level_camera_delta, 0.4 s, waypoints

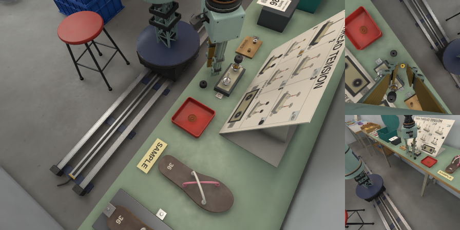R 104 573 491, 0 100 0, -20 0 98, 32. Camera 1381, -6 89 46, 100 7 0

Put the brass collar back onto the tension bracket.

R500522500500500500500
